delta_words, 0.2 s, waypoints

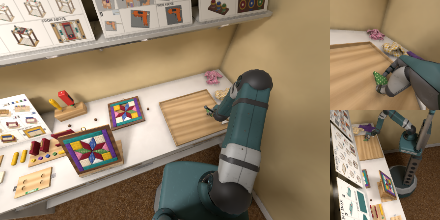R 343 842 550, -26 93 27, 71 0 70, 17, tips 15 25 124, 15 69 125, 7 44 68. Base. Head 9 56. Camera 864, 0 83 56, 100 0 0

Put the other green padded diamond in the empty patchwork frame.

R up 11 tipaway 0 close 15t500504499i500496499m500500500 B500500500 E500500
